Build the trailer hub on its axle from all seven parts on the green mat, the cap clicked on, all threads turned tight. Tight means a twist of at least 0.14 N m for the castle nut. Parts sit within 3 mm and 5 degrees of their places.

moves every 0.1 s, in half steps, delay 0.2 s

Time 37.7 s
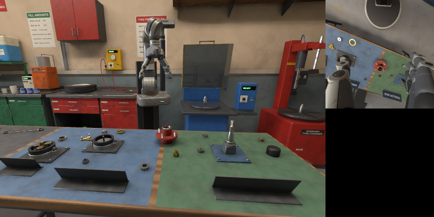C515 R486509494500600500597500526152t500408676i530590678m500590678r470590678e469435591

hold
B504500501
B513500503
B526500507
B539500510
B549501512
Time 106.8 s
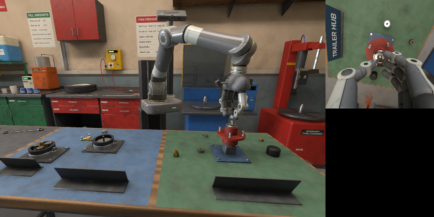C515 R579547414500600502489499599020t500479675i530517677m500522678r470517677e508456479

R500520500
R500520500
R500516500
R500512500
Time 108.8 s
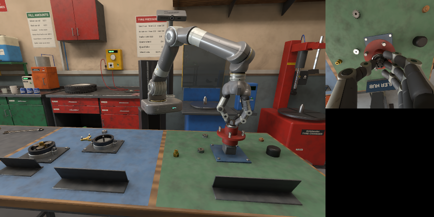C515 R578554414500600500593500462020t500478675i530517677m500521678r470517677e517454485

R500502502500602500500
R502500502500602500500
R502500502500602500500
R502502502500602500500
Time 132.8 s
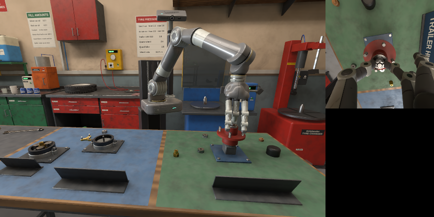C515 R578555414500600500461500408017t500479675i530599675m500519677r470599675e525454491

R500498502500604500500
R500498502500604500500
R502498502500606500500
R502498502500606500500e515502511
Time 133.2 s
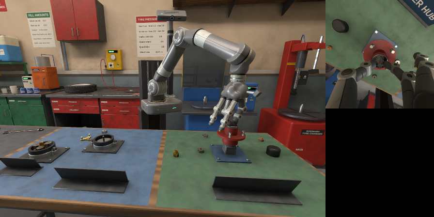C515 R578555414500600500407500464017t500479675i530599675m500519677r470599675e529455494

R500498502500604500500
R500498502500604500500
R500498500500596500500
R500498500500582500500
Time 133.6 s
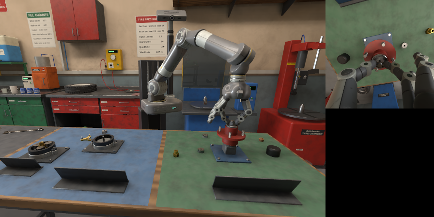C515 R578555414500600500410500543017t500479675i530599675m500519677r470599675e533455496

R500498500500552500500
hold
hold
hold
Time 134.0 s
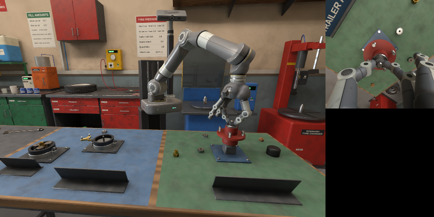C515 R578555414500600501442500582017t500479675i530599675m500519677r470599675e537457498

R500498502498500500500
hold
hold
hold
hold
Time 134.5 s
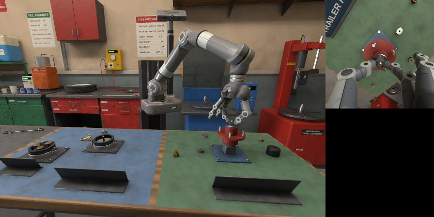C515 R578555414500600500442500582017t500479675i530599675m500519677r470599675e537456499

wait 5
Rt500514495m500477491
R500496500t500501500m500499500
Rt500499500m500501500
R500496500500496500500t500498500m500502500
R500500500500472500500t500497499m500503499
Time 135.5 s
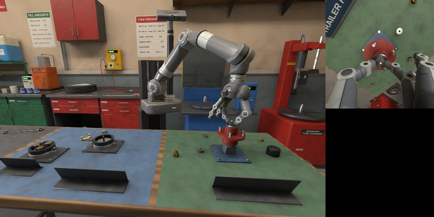C515 R578555414500600500442500582019t500478675i530599675m500520678r470599675e537456499

R500502500500446500500t500493500i500507496m500506500r500507496
R500502500500422500500t500493500i500514491m500507500r500514491
R500502500500402500500t500496500i500515490m500505500r500515491
R500500502502396500500t500498500i500515490m500502500r500515490
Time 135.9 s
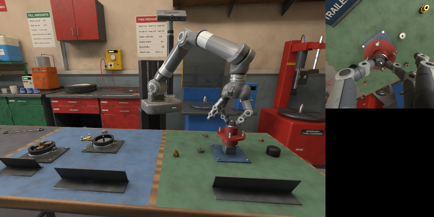C515 R579555414500600500421500561029t500473675i530602673m500525678r470602673e536456498

R498498500502396500500i500513490r500513490
R500500500500396500500t500499501i500509492r500507494
R500500500500394498500i500506495r500505496
R500500500500394498500r500504496
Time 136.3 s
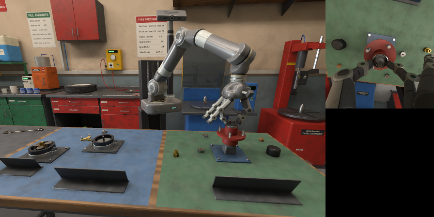C515 R579555414500600500401500486035t500470675i530620661m500528678r470620661e531455495

R498500500500396500500
R498500502500396500500r500502498
R500498500500394500500
R498498500500398500500
